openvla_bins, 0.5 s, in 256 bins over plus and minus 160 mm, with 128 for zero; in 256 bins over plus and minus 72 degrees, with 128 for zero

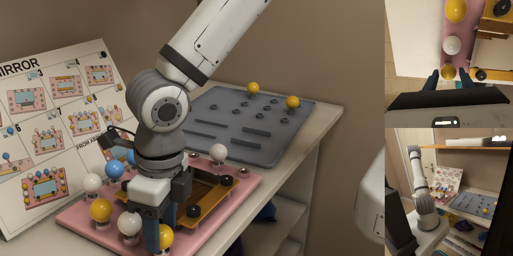R -49 162 633, -1 89 46, 37 -43 83, 50. Base. Camera 475, 0 -91 -41

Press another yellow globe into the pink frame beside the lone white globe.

148 83 147 127 129 128 126 128 128 128
